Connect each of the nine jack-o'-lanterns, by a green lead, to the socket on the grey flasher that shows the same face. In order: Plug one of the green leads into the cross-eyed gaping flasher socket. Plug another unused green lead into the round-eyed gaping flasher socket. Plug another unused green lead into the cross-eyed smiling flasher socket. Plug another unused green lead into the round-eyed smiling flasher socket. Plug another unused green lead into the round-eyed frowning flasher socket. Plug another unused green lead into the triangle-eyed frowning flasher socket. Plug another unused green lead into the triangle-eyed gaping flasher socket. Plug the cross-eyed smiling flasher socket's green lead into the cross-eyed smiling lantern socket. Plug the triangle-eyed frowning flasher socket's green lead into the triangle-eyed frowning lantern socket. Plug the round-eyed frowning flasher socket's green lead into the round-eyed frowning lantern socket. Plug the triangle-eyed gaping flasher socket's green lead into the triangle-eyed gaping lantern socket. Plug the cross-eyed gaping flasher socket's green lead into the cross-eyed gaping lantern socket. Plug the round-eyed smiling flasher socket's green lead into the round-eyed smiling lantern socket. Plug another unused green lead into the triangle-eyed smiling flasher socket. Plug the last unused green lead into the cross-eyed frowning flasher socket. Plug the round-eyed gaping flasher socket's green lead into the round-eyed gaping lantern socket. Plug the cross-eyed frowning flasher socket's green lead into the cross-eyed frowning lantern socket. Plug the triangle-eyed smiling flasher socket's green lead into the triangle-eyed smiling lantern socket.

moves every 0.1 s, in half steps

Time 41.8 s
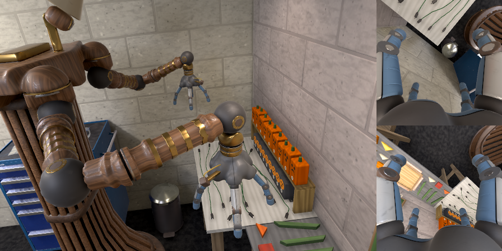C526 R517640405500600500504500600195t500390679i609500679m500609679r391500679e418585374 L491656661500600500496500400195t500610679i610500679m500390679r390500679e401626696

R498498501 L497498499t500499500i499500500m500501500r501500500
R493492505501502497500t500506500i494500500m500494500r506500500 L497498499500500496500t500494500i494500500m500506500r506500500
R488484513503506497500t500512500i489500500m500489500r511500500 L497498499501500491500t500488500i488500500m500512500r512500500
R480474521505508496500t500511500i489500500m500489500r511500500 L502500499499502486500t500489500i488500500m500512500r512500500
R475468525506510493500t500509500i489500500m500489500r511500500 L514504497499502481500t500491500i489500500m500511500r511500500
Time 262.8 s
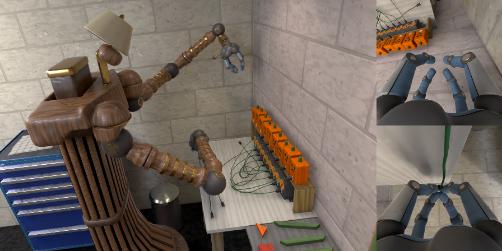C526 R496727644500564577432444547004t500484676i517504676m501507672r491497672e507686486 L574618692542590491451531581034t500527679i527500678m500473679r473500679e459614707

R503426497502530499500t500511493i483490489m498491494r510503494
R517424495502534499500t500513492i480490487m499488492r512503492
R536428494503536497500t500515491i477490485m499486490r515503490
R555448491503536497500e497504519
R569472490504536499500t500515491e497504514
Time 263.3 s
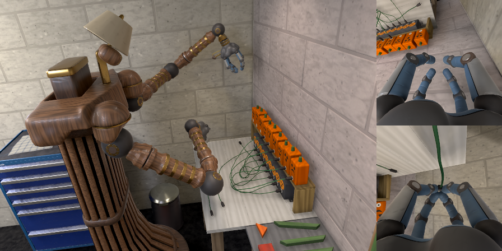C526 R507710642526563574450443566003t500484676i516504676m502507671r492497671e505689490 L574618692542590491451531581034t500527679i527500678m500473679r473500679e459614707

R577494489504536499500
R577510487501536497500
R577518487501536497500
R575522489501536497500
R575524489500536496500t500516490i477489485e487514527
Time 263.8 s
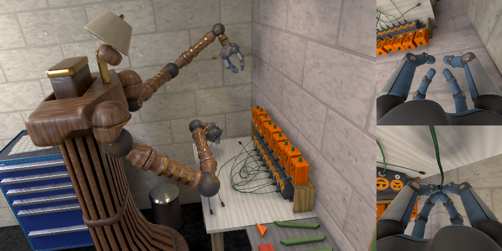C526 R530714639549562562474443578003t500484676i516504676m502507671r492497671e501694494 L574618692542590491451531581034t500527679i527500678m500473679r473500679e459614707

R575528487500536496500e488510529
R575530487500536496500e487510533
R575532489501536497500e490510539
R574534490501536497500e491506542
R572532491500536496500e491500549
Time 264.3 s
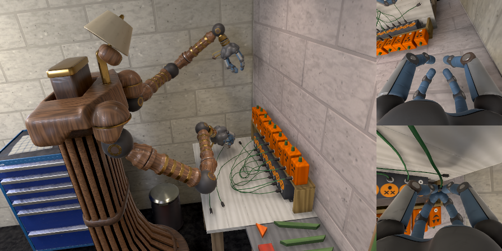C526 R552722636568560542500443582003t500484676i517504676m502507671r492497671e498697502 L574618692542590491451531581034t500527679i527500678m500473679r473500679e459614707

R572532491500536496500e493494552
R571530493500536496500t499515491i477488486e495488558
R567526495499532496500e498484559
R559522498499528498500e498482559
R551518499501522497500e499480552
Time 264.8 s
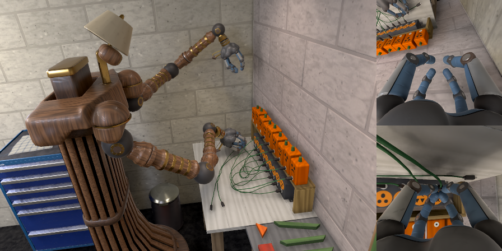C526 R571730634579558519523442578003t500484676i517504677m502506671r492497671e497694516 L574618692542590492451531581034t500527679i527500678m500473679r473500679e459614707

R543512500501516497500
R534506499499510498500
R523504499
R513502499t499514492i480487487m498489493r511503493
Rt499510495i486487491m498494497r506503497
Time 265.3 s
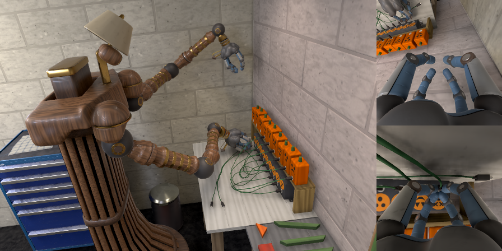C526 R579732635581557514528442577003t500484676i517503677m502506671r492496671e497691522 L574618692542590491451531581034t500527679i527500678m500473679r473500679e459614707

Rt499511494
Rt499513492
Rt499507496i492491496m498501501r500504500
Rt499507496
Rt499507496m498500500
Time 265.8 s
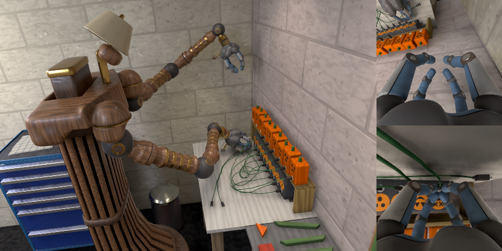C526 R578732635581557514527442577006t500483677i518502678m502509673r490498673e497691522 L574618692542590491451531581034t500527679i527500678m500473679r473500679e459614707

Rt499507496
R501496497501500502500
R511492500500506506500
R520490501499510509500
R516492502500508506500t499508496i489492494m498497498r503502498
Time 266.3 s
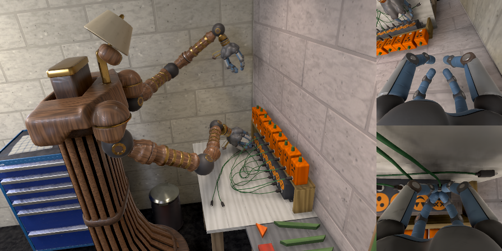C526 R582731635578561510534444576007t500483677i518502678m502509673r490498673e498688526 L574618692542590492451531581034t500527679i527500678m500473679r473500679e459614707

R511496500t499507496i491492495m498498499r502502499
R511496496500500500500t499507496
R511496496t499507496
R513498495t499508496i489492494m499497498r503502498
R517500495t499510495i486492492m499494496r506502496
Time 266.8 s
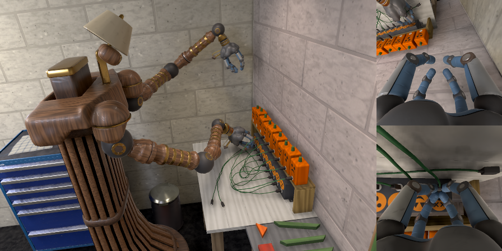C526 R584731635578562510534444576006t500483677i519502677m502509673r490498673e498686527 L574618692542590492451531581034t500527679i527500678m500473679r473500679e459614707

R522502496t499511494i482492490m499491494r509502495
R527502493t499513492i480492488m498489492r511502493
R521502494t499515491i478492486m498487491r513502491
Rt500515491i474498484m497485490r515503490
R519500493r514503490
hold
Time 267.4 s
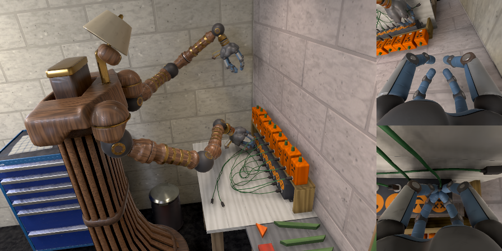C526 R585731635577562511534444576002t500484676i518503676m503506671r492497671e498686528 L574618692542590491451531581034t500527679i527500678m500473679r473500679e459614707

R517498493
R509496494
R500496496
R496494495
R492494497
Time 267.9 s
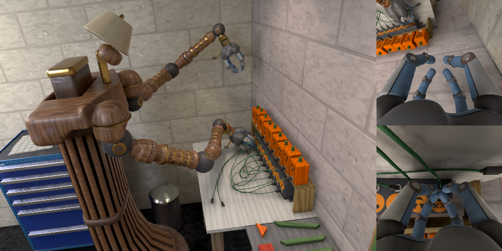C526 R585731635578562510534444576003t500485676i517504677m503507672r492497671e498686528 L575618692542590491451531581034t500527679i527500678m500473679r473500679e459614707

hold
hold
hold
hold
R499496496t500511493i481496488m498489492r510502493
R501498497t500504498i493499497m499496498r504501498
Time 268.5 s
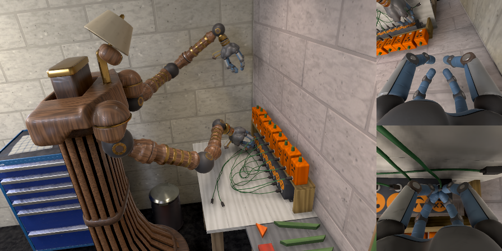C526 R585731635578561510534444575003t500485676i517504677m503507672r492497671e498686528 L574618692542590491451531581034t500527679i527500678m500473679r473500679e459614707

Rt500499500i501500500m500501500r499500500
R499496498t500499500i501500500r499500500
R497494497t500498500i501500500m500502500r499500500
R492492497t500498499i501500499m500502500r498500499
R486482497t500496500i504499499m499508501r494501501
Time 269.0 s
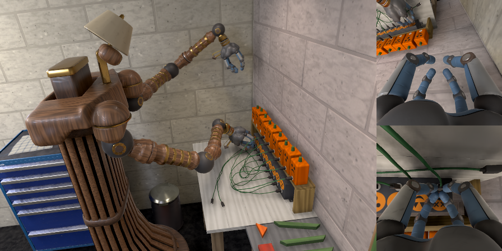C526 R584730635578561510534444575008t500481676i521505678m503509672r490497672e498686528 L574618692542590491451531581034t500527679i527500678m500473679r473500679e459614707

R478472498t500494501i506496500m498512504r489502504e506492500
R469466497500496500500t500494502i506496501m498513505r488502505e509494490
R464462495500490500500t500495502i504497502m498511505r490502505
R462468496499480503500m499507503r493501503
R465474494500470504500i501499501m499505502r495501502
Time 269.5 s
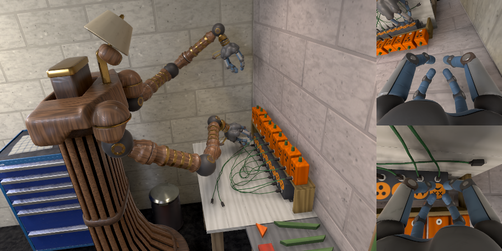C526 R576722635577562517528444578031t500474678i527501679m501524678r476499677e500687521 L574618692542590491451531581034t500527679i527500678m500473679r473500679e459614707

R465478494501464504500
R464480495501462502500
R461484499499462503500
R464486501500464504500e514494455
R478492511500464504500e516486465
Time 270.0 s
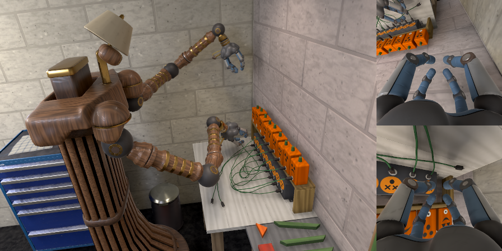C526 R566718636565564541502445584034t500473679i527500679m500527678r473500678e503690505 L574618692542590491451531581034t500527679i527500678m500473679r473500679e459614707

R499498518499462503500
R516508519497462503500
R528512517498462505500
R533512517500462504500
R530514520500462504500
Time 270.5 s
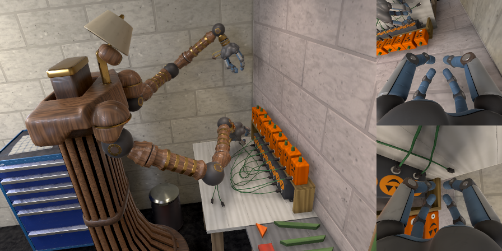C526 R570720642545567559474447581034t500473679i527500679m500527678r473500678e508684500 L574618692542590491451531581034t500527679i527500678m500473679r473500679e459614707

R520516524499462503500
R511516528499464503500
R502514527499466503500
R497510525500470500500
R491506521500476500500e504478533
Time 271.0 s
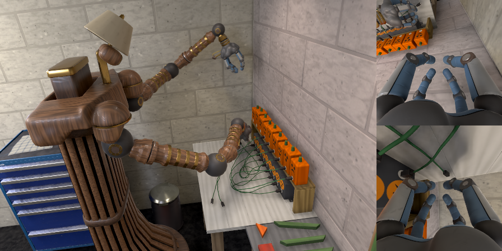C526 R572725650522569569450447569034t500473679i527500679m500527678r473500678e511676506 L574618692542590492451531581034t500527679i527500678m500473679r473500679e459614707

R489504515498480501500
R486504514498486501500
R486506512500492500500
R490502506
hold
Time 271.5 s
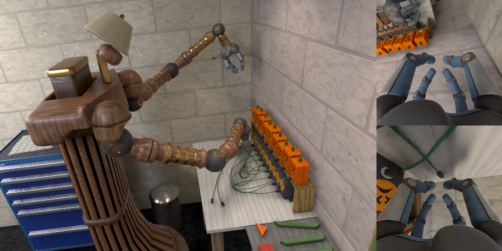C526 R569727654514570570443448563034t500473679i527500679m500527678r473500678e511673511 L574618692542590491451531581034t500527679i527500678m500473679r473500679e459614707

hold
hold
hold
R497510503
R497524508500502500500
R499530507
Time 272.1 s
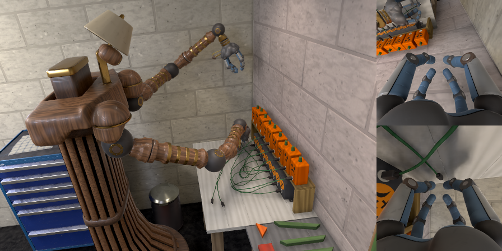C526 R569730655514570570443448564034t500473679i527500679m500527678r473500678e510674512 L574618692542590491451531581034t500527679i527500678m500473679r473500679e459614707

R500528504
R497524503
R497520499t500502500i497500500m500498500r501500500
R497514497t500508500i492500500m500492500r507500500
R497510497t500510501i489500500m500489500r511500501
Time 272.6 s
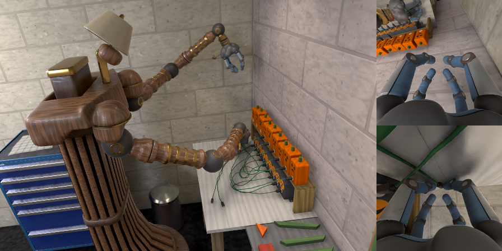C526 R569736656515570570443448564028t500477678i524501679m500525679r474500678e509677515 L574618692542590492451531581034t500527679i527500678m500473679r473500679e459614707

R497508499t500501499i495499498m500495498r504500498
R497506499t500510495i482498491m500483491r516500491
Rt500517490i470496482m500474484r526500484
Rt500520490i468496481m500473484r526500484
Rt500515492i474494485m500484491r516501491
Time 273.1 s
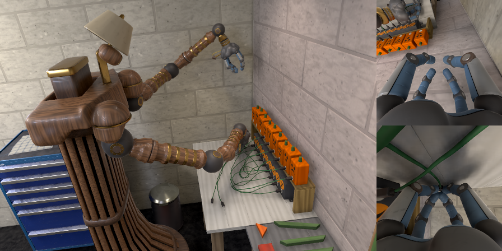C526 R569737656515570570444448564002t500486676i516507678m501508672r491498672e508677515 L574618692542590491451531581034t500527679i527500678m500473679r473500679e459614707

Rt500516491i473493483m499484490r516502490
Rt500516490i472493481m499484489r517503489
Rt500515491i473493482m499485490r516503490
Rt500514491i475493483m499486491r515503490
Rt500513492i476493484m499487492r514503491
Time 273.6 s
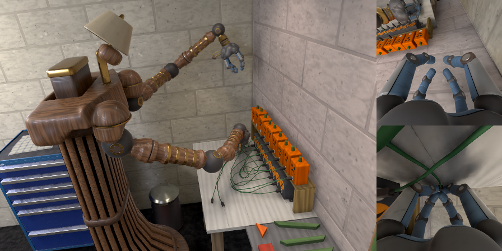C526 R569737656515570570444447564002t500486677i516507678m501507672r491497673e508677515 L574618692542590491451531581034t500527679i527500678m500473679r473500679e459614707

Ri476493485m499488492r513503492
R495492498i477493485
R490482497t500512493m499489493r512503493
R486468497500506500500t500510495i481493489m499492496r509503495e508488493
R483454496502512499500t500507496i485493491m499496498r505503497e511488485
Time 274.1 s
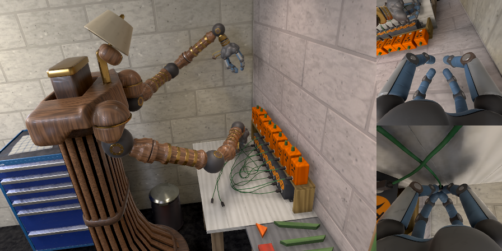C526 R567733656517570570446447566002t500485677i516507678m501507673r490497674e509676513 L574618692542590491451531581034t500527679i527500678m500473679r473500679e459614707

R479444496504520499500e510492481
R474438493504528499500i485493492r505503497
R470434490504532499500
R467432487503532497500t500509495i483493490m499494496r508503496
R466432486503534497500t500510494i481493489m499492495r509503495
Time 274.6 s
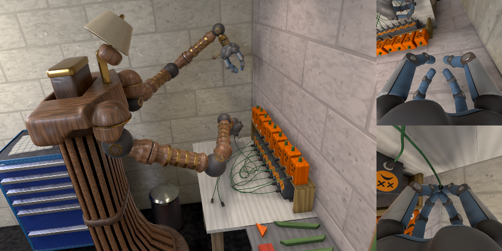C526 R561715653537567565464446576003t500485677i516507679m501508673r490497674e511677506 L574618692542590491451531581034t500527679i527500678m500473679r473500679e459614707

R465432482503536497500t500511494i481493488r510503494
R462436476503536497500m499491495
R463438472503534497500m499492495
R469442465502534495500e500496515
R478448455502536495500
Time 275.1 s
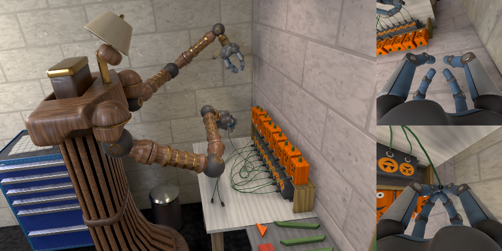C526 R553698645559563551489444582003t500485677i516507678m501508673r490497674e509679508 L574618692542590491451531581034t500527679i527500678m500473679r473500679e459614707

R502466452500536496500t500510494i482493489r509503495
R533488454500536496500
R556502467500536496500
R565506480500534496500
R564504492499532496500e500478548
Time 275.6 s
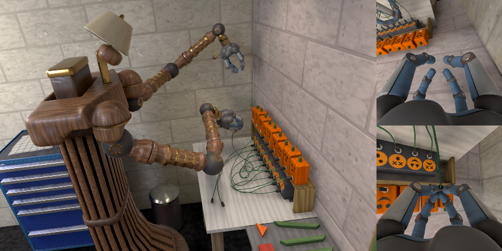C526 R566696636575560529514442581003t500485677i516507678m501508673r490497674e508679512 L574618692542590492451531581034t500527679i527500678m500473679r473500679e459614707

R558500499499530496500e499472552
R551498499499526496500t500510495i483493490m499493496r508503495e498476548
R543500500499520496500e496480543
R537498500499512496500e497484531
R528500500e499488518
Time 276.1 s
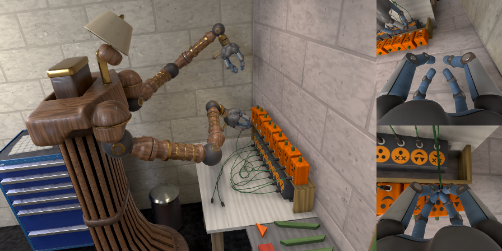C526 R579696636580558514527443577003t500485678i516507678m501508673r490497674e508673523 L574618692542590491451531581034t500527679i527500678m500473679r473500679e459614707

R516500498t500507495i486493492m499496498r505503497
R506496498t500505497i489493494m499499500r502503499
R499498498502500499500
Rt500506497
Rm500497498r504502498
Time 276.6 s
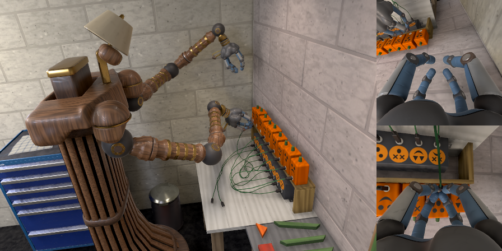C526 R581696636581557515527442577005t500485678i516507678m500509674r489498675e508673524 L574618692542590491451531581034t500527679i527500678m500473679r473500679e459614707

hold
hold
R501496497499508503500
R503496497500518506500
R502494499500520506500t500507496i488493493m500496498r505502497
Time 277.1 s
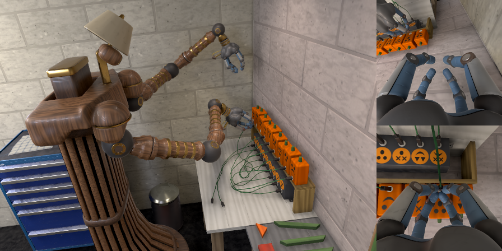C526 R582696636580560508535443574005t500485678i516507678m500509674r489498675e507671527 L574618692542590492451531581034t500527679i527500678m500473679r473500679e459614707

R502496499498520505500i488493494m500497499r504502498
R504496499500512504500
R507496497m500497498
R511496496
R510496498
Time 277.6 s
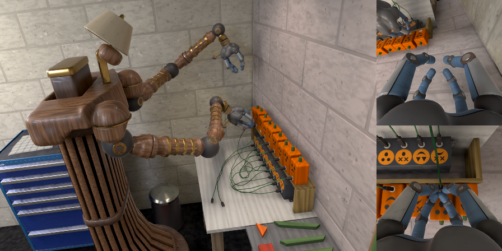C526 R584695636579562502542444572005t500485677i517507679m500509674r489498675e506668533 L574618692542590492451531581034t500527679i527500678m500473679r473500679e459614707

R508498499
R507498497
R511498496t500508496i486493492m499495497r506502497
R513500495t500509495i484493491m499493496r507502496
R511500496t500510494i483493490m499492495r509502495
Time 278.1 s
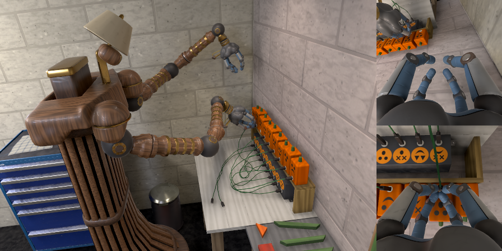C526 R586696636578562502542444572004t500485678i516506678m500509674r490498674e506667534 L574618692542590491451531581034t500527679i527500678m500473679r473500679e459614707

Ri483494490
hold
hold
Rt500511494i482494490m500491495r509502494
R506500493499502498500t500514492i478494487m500487492r513502491
Rt500518489i473494482m500482488r519502487
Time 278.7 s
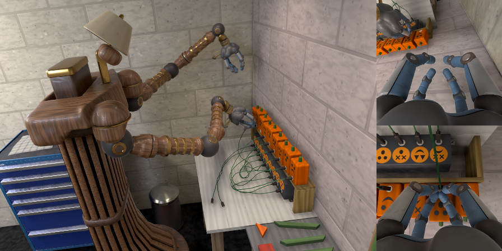C526 R586695636579562502542444572003t500485677i516507678m501508673r490497674e506667534 L574618692542590491451531581034t500527679i527500678m500473679r473500679e459614707

R508502493i472494481m499482487
R510504492i471493481r519503487
R514506492
R518506491
R522506489
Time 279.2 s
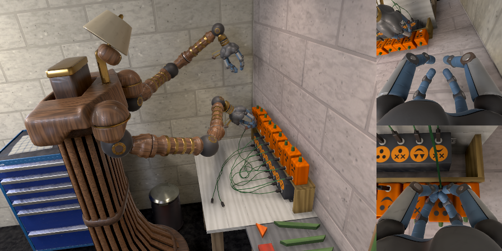C526 R587695636579561502541444572001t500486677i516507678m500507672r491497673e506667534 L573618692543590492451531581034t500527679i527500678m500473679r473500679e459614707

hold
hold
R510502492t500517490i473494483m499485490r517503489
R498498494t500515491i475494484m499487492r515503490
R494498496t500513492i477493486m499489493r513503492
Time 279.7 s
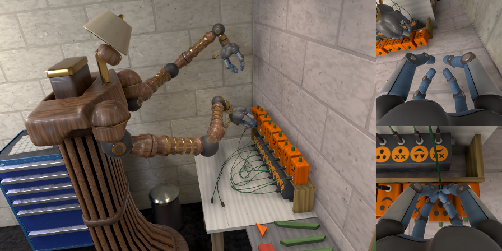C526 R587695636579562502542444572002t500486677i516507678m500507673r491497674e506667534 L574618692542590491451531581034t500527679i527500678m500473679r473500679e459614707

R491498495t500512493i479493487m500490494r512503493e501494504
Ri480493488m500491494r511503493
R493498494t500511494i481492489m500491495r510503494
Rt500510494m500492495r509503494
Ri482492490m499493496r509503495
